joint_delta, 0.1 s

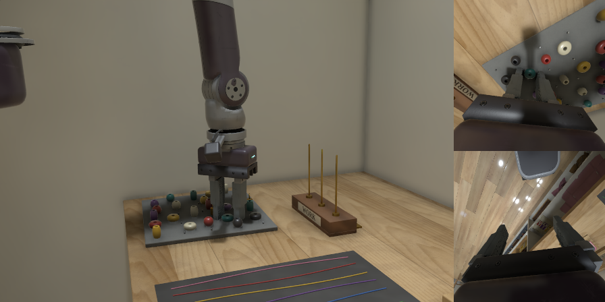R joints -13 12 26 125 0 18 13, 326 -126 221, 0 0 -100, 0 100 0, 94. L joints 60 52 32 89 -1 7 36, 235 494 20, -1 -1 -100, -100 -8 1, 30. Torso joints 807. Base. Camera 590 -124 291, -49 85 -21, 87 49 -4

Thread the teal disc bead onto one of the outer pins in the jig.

L500500499499499502501470 B500500500
